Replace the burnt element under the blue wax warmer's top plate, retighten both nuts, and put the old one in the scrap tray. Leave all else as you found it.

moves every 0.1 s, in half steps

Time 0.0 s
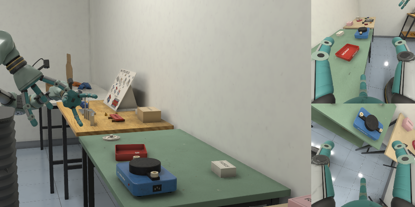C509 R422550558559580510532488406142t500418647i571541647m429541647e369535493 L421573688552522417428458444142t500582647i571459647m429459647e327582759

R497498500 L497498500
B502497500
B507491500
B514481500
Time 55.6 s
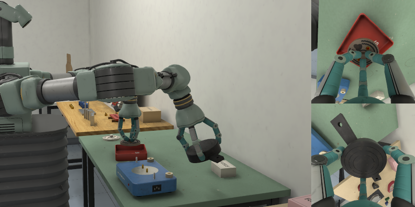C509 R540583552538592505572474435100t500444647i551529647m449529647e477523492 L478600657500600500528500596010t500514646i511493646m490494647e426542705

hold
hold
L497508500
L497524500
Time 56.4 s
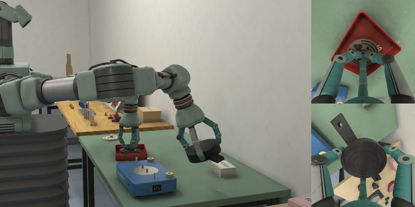C509 R540583552538593505572474435100t500444647i551529646m449529647e477523492 L478610657500600500528500596010t500514646i511493646m490494647e426548704

L497524500
L497510500
hold
Ri461479491
hold
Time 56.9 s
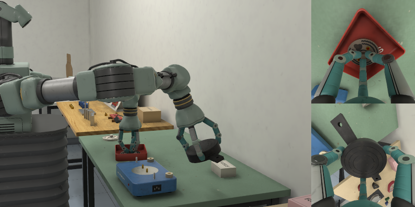C509 R540582552538592505572474435100t500444647i551529646m449529647e477523492 L478613657500600500528500596010t500514646i511493646m490494646e426550704

Lt500490495i489506494m513507492
L497498500t500497499i496502499m505502498
L497496500t500501500i501500500m499500500
Lt500502500i502499500m498499500
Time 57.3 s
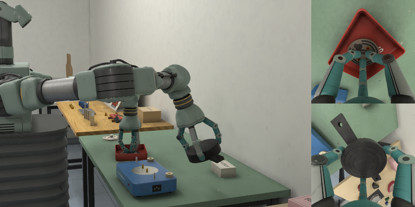C509 R540583552538592505572474435100t500444647i551529646m449529647e477523492 L478612657500600500528500596013t500515647i512492647m489493647e426550704

L497494500t500503500i502498500m497499500
L498484501t500504500i503498500m497498500
L497470502t500512500i510494500m488494500
L495448506500502497500t500511500i511494500m488493500
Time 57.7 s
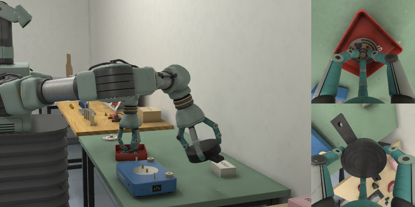C509 R540583552538593505572474435100t500444647i551529646m449529647e477523492 L478610657500600500528500596027t500523647i518489647m482489647e426549704

L490434514503506493500t500509500m490495500
L478436545510518483500
L464452577516532474500
L452466602521540468500
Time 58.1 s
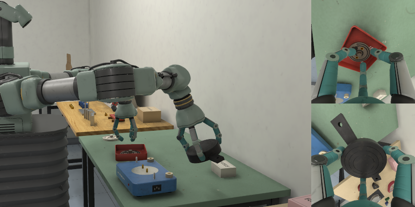C509 R540583552538593505572474435100t500444647i551529646m449529647e477523492 L475600666511599506540490591042t500529647i525485647m475486647e419542710

L449472612526544467500
L449476615530544469500
L450480616532544475500
L449488619529546489500
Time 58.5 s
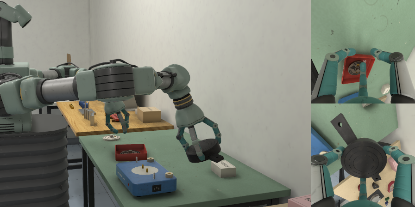C509 R540582553538592505572474435100t500444647i551529646m449529647e477523492 L467596687532593517559467574042t500529647i525485647m475486647e398538722

L450496621525546504500
L452510619512544521500
L455520617501544533500
L459528612492542540500
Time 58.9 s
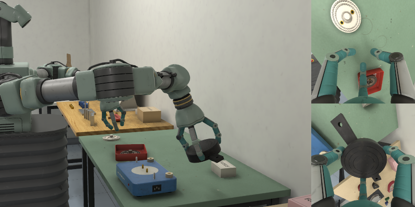C509 R540582553538592505572474435100t500444647i551529646m449529647e477523492 L459598705526595516577469555042t500529647i525485647m475486647e381537727

L461532608487542541500
L465530596485538535500
L469524581486534529500
L475516559488526521500
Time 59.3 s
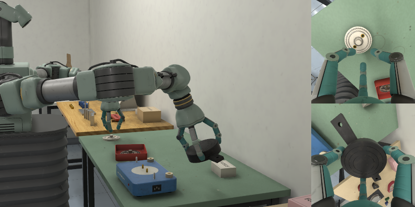C509 R540583553538593505572474435100t500444647i551529646m449529647e477524492 L453604723507600504593492537042t500529647i525485647m475486647e378537727

L484510540492518513500
L491504521496510508500
hold
hold
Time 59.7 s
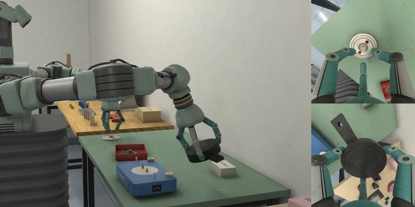C509 R540582553538592505572474435100t500444647i551529646m449529647e477523492 L450605728500600499596500529042t500529647i525485647m475486647e380537727

hold
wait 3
L500498497
hold
hold
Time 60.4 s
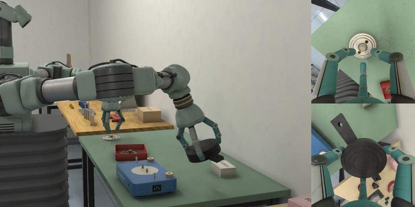C509 R540582553538592505572474435100t500444647i551529646m449529647e477523492 L451606728500600500596500529042t500529647i525485647m475486647e380537727

hold
L498502501t500496500i496503500m504502500
L498508504t500495500i495503500m505503500
L499516506t500495500m505503500
L500522507t500495500i495503500m505503500
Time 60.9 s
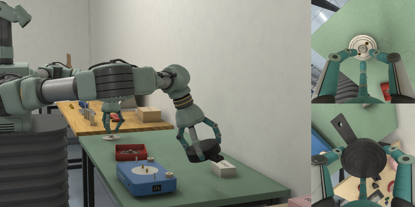C509 R540582553538592505572474435100t500444647i551529646m449529647e477523492 L451608729500600500596500529032t500524647i520488647m479488647e381538727

L501526504t500495500i495503500m505503500
L498526501t500495500i495503500m505503500
L499520498t500495500i495503500m505503500
L497514500t500495500i495503500m505503500
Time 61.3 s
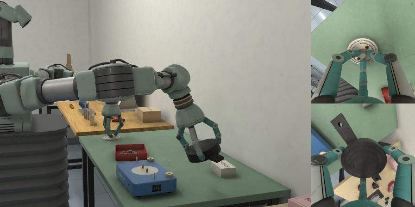C509 R540582553538592505572474435100t500444647i551529646m449529647e477523492 L451613730500600500596500529019t500518647i515491647m485491647e381540727

L499508498t500495500i495503499m505503499
Lt500495500i495503499m506503499
Lt500495500i500500499m503502499
Lt500499499i498501499m501501499
Lt500495497i492505496m507504496
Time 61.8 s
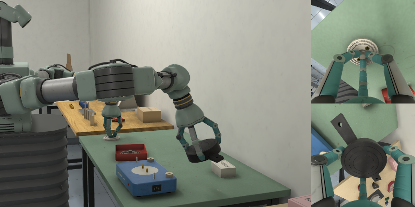C509 R540582553538592505572474435100t500444647i551529646m449529647e477523492 L451613730500600500596500529013t500514647i513492647m488493647e382540727

L497498500t500491495i485509492m513507492
Lt500492496i487508493m512507493
Lt500492496
Lm512506494
L498494497i488506494
L498480497
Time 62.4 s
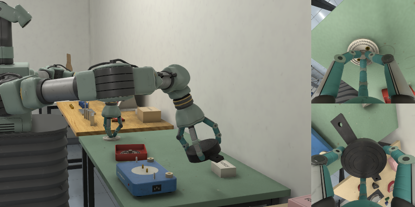C509 R540582553538592505572474435100t500444647i551529646m449529647e477523492 L451614730500600500596500529010t500513646i512493646m489494646e382540727

L499462496502500499500
Re503504505 L501440484502498496500e500472500
L507428465501494494500
L515432431502486489500t500491495i486508492m513507492
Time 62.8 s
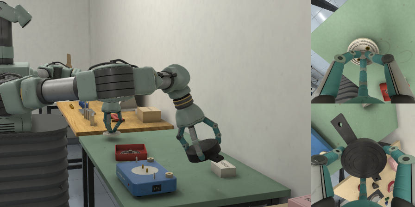C509 R540582553538593505572474435100t500444647i551529646m449529647e477524492 L452606728502600501595498530010t500513646i512493647m489494646e380537727

L525444399503478483500t500489494i485509491m515507491
L530454379503476480500t500488494i483509490m516508490
L531456373502474479500
L531456373502474479500
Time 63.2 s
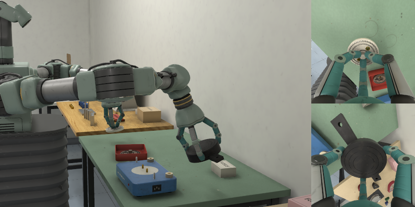C509 R540582553538592505572474435100t500444647i551529646m449529647e477524492 L456598712511599503591489541010t500513646i512493646m489494646e382535726

L531458373501474477500
L532458372499474478500
L531458373498474477500
L531458373497474478500
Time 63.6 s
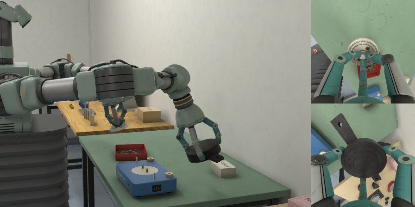C509 R540583553538593505572474435100t500444647i551529646m449529647e477524492 L463590687525597507579476556010t500513646i512493646m489494646e392534724

L531460373495474479500e592486464
L531466370492474481500e601488456
L533472369488474484500e607488444
L533480369485476486500
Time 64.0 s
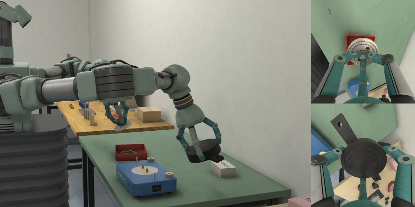C509 R540583553538592505572474435100t500444647i551529646m449529647e477524492 L470584664535593508566469568010t500513646i512493646m489494646e409532717

L534486371481476491500
L534494371479476495500
L534498371478476501500
L534502371480476507500
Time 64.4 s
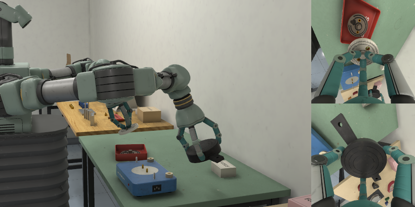C509 R540583552538592505572474435100t500444647i551529646m449529647e477524492 L476583641537593503554476581010t500513646i512493646m489494646e427533704

L535504370484476512500
L535506370488476518500
L535508370491474521500
L534508371492474523500
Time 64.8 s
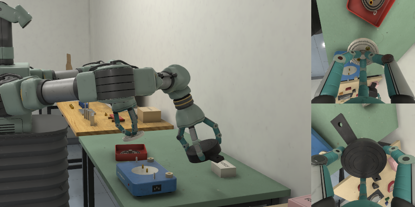C509 R540583552538593505572474435100t500444647i551529646m449529647e477524492 L482584621529596500544486589010t500513646i512493646m489494646e444535683

L534510371493474522500
L535510373493474522500
L535510373496472522500
L536508374496474522500
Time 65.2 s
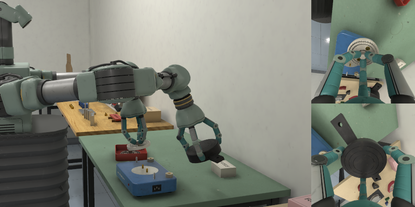C509 R540583552538592505572474435100t500444647i551529646m449529647e477524492 L489587594513599500529496596010t500513646i512493646m489494646e454536659

L532510379498474521500
L527522400497478517500
L519534426498484511500
L510538459499490506500
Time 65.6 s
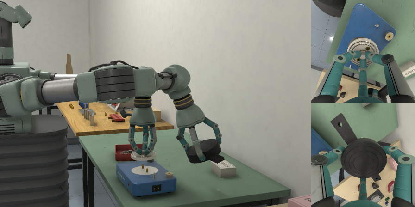C509 R540583552538592505572474435100t500444647i551529646m449529647e477524492 L494591575501600501515499599010t500513646i512493646m489494646e457538635

L503532483
L499520498
hold
hold
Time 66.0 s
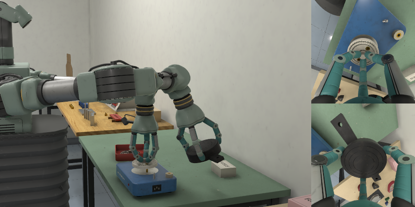C509 R540583552538592505572474435100t500444647i551529646m449529647e477524492 L495596573500600501513499599010t500513646i512493646m489494646e456541632

hold
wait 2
L496494505
Lt500489495i482509489m516508491
hold
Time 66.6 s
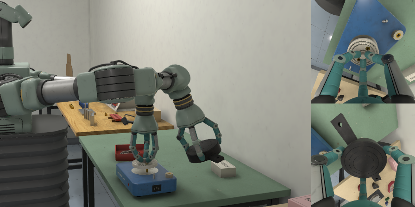C509 R540583552538593505572474435100t500444647i551529646m449529647e477524492 L495596573500600501513499599010t500513646i512493646m489494646e456541632

hold
hold
L497498502
L495500503500498500500
L495504503500496500500
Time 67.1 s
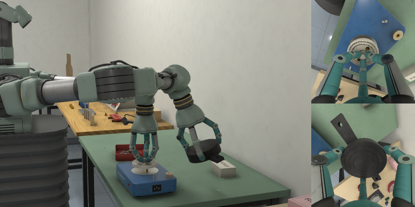C509 R540583552538593505572474435100t500444647i551529646m449529647e477524492 L495596573500600500513499599010t500513646i512493646m489494646e456541633

L495506503
L497508502
L497510502
L497510502
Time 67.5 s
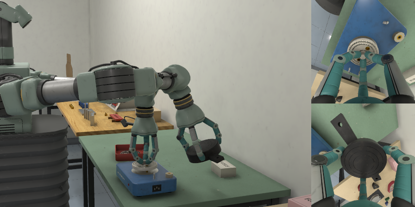C509 R540583552538592505572474435100t500444647i551529646m449529647e477524492 L495598574500600501512499599010t500513646i512493646m489494646e456542633

L496510501
L496508501
L496508501
L497508502
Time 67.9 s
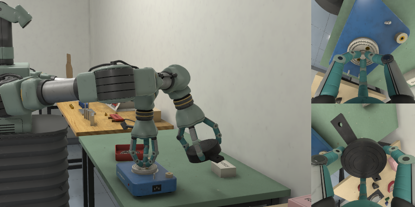C509 R540583552538592505572474435100t500444647i551529646m449529647e477524492 L495600574500600501511499599010t500513646i512493646m489494646e456544633

L497506502
hold
Rt501528496i460479491m538480493
hold
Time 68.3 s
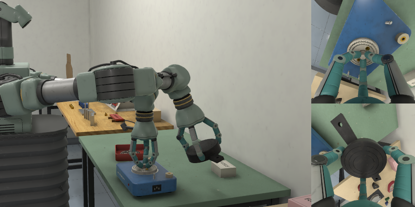C509 R540583552538592505572474435100t500444647i551529647m449529647e477524492 L495601574500600501512499599010t500513646i512493646m489494646e456545633

hold
Lt500494497i491505495m509504495
L498498501t500499500i499500500m501500500
Lt500502500i501499500m499499500
L496496501t500503500i502499500m498499500
L496484501t500504500i503498500m497498500
L495470503t500508500i507496500m492496500
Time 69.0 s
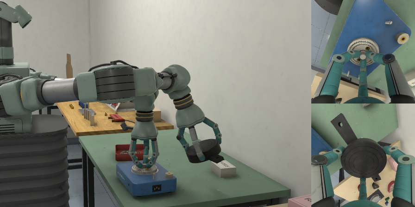C509 R540583552538593505572474435100t500444647i551530647m449529647e477524492 L495601574500600501511499599016t500516646i514491647m487492647e456544633

L492452516498504497500t500515500i513492500m486492500
L484446536498510494500t500515500i513493500m486492500
L471456570498518487500
L460470599499526478500e487498627
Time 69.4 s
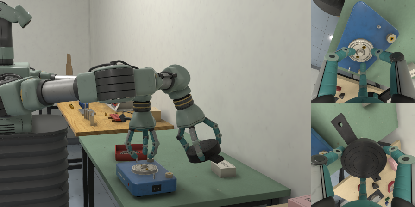C509 R540583552538592505572474435100t500444647i551530647m449529647e477524492 L494594577503600500515500599043t500530646i525485647m475485647e456539641

L450484621499532474500
L448486627500534473500
L448490627503536473500
L449488622506534474500
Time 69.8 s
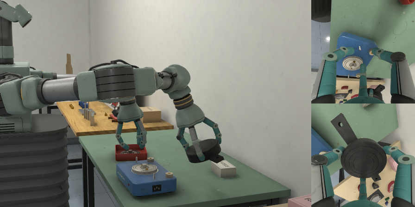C509 R540583553538593505572474435100t500444647i551530647m449529647e477524492 L486591598518598497533496594050t500533646i528483647m471484647e451540668

L454490608505530477500
Rt501528496i461478490m539482492 L460490589503524480500
L471492567502518486500
L479494547503512490500
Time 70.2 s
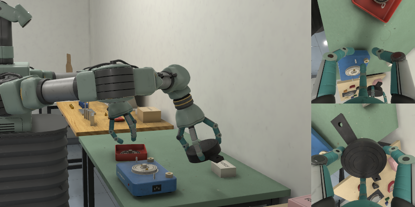C509 R540583552538592505572474435100t500444647i551530646m449529647e477524492 L479589617533594495549488586050t500533646i529483647m471483647e441539687

L488496525
hold
L497498502
hold
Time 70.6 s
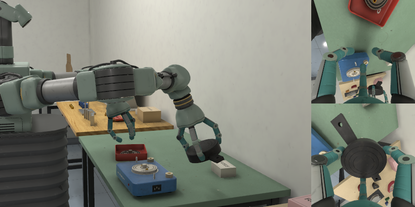C509 R540583552538593505572474435100t500444647i551530646m449529647e477524492 L478589620534594495551486585050t500533646i529483647m471483647e439539690

hold
R494494502
R486496508500500503500
R472498512499500506500
R451500525498500511500
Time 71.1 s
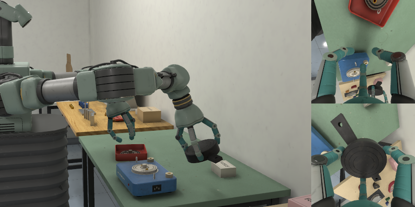C509 R539583553536593505572475435100t500444647i551530646m449529647e477524492 L478589620534594495551486585050t500533646i529483647m471483647e439539690

R433502533499500516500
R411504543498500521500
R395506552496500525500
R384508557495500528500
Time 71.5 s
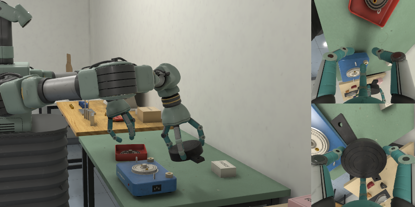C509 R527584558527596504574482435100t500444647i551530646m449529647e478522495 L478589620534594495551486585050t500533646i529483647m471483647e439539690

R381508557496500530500
R381508557496500530500
R386512553496500530500
R406524544497500524500
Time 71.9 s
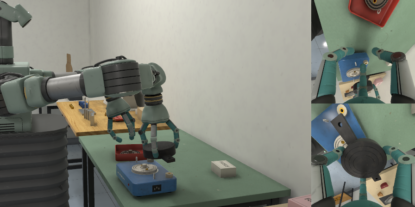C509 R506586568510599501576493436100t500444647i551530646m449529647e480522501 L478589620534594495551486585050t500533646i529483647m471483647e439539690

R430536532498500518500
R461540518
R481536508
R494520502
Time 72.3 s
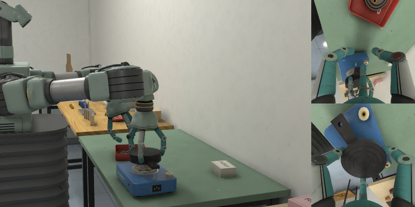C509 R495594574500600500577500436100t500444647i551530646m449529647e482526505 L478589620534594495551486585050t500533646i529483647m471483647e439539690

hold
hold
hold
R497498502
R495500503
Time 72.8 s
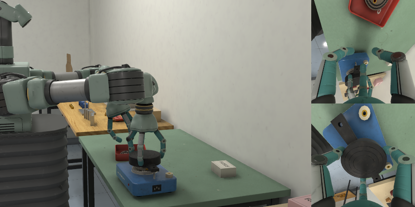C509 R494595574500600500577500436100t500444647i551530646m449530647e483527505 L478589620534594495551486585050t500533646i529483647m471483647e439539690

R495504503
R495506503
R497508502
R498510501
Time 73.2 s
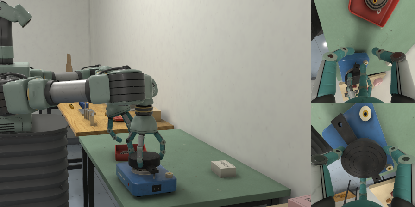C509 R494597574500600500577500436100t500444647i551530646m449530647e483528505 L478589620534594495551486585050t500533646i529483647m471483647e439539690

R498510501
R497514500
R497496500t501527496i462478491m538481493
hold
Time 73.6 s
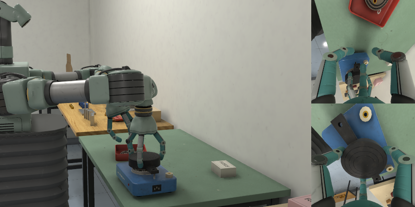C509 R494597575501600501577500436100t500445646i551530646m449530647e483528506 L477589620534594495551486585050t500533646i529483647m471483647e439539690

hold
hold
R497496500
hold
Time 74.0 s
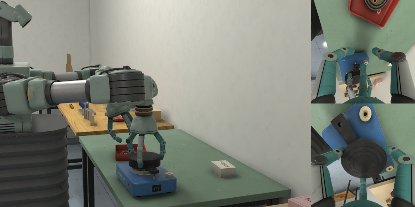C509 R494597575500600500577500436100t500444646i551530646m449530647e483528506 L478589620534594495551486585050t500533646i529483647m471483647e439539690

hold
R497498500
R497500500
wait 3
R498498501
R500496500
hold
